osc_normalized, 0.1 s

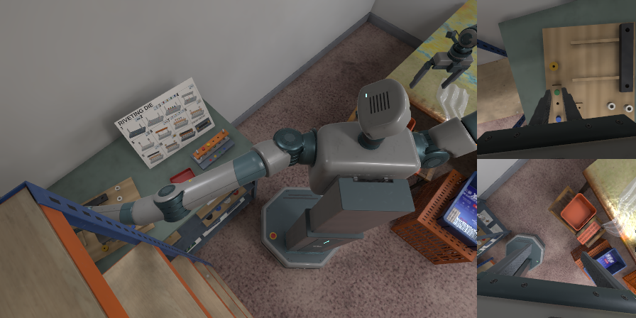R 451 -414 314, 0 0 -100, 0 -100 0, 128. L -201 965 89, -9 11 -99, 78 63 0, 28. Base. Camera -356 376 1253, 42 4 -91, 3 -100 -3

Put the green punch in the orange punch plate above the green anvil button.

[0.000, 0.000, 0.000, 0.000, 0.000, 0.000, -1.00, 0.001, 0.005, -0.043, 0.000, 0.000, 0.000, 0.56, 0.000, 0.000, 0.000]
